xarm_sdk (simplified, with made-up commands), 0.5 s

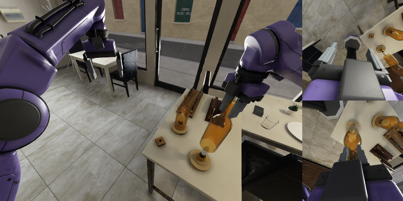R 374 -324 385, 0 0 -100, 99 10 0, 29. L 579 91 455, 0 0 -100, 0 -100 0, 94. Base. Camera 136 -14 657, 77 -12 -62, -16 -99 0
right.set_servo_cartesian([374.0, -323.6, 385.3, 180.0, -0.1, 95.8])
right.set_gripper_position(263)
left.set_servo_cartesian([578.8, 90.6, 455.3, -180.0, -0.1, -0.1])
left.set_gripper_position(850)
base.move(0.0, 0.0, 0.0)

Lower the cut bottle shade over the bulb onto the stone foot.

right.set_servo_cartesian([372.9, -328.1, 306.7, 180.0, -0.1, 95.8])
right.set_gripper_position(209)
left.set_servo_cartesian([578.4, 90.5, 455.5, -180.0, -0.1, -0.1])
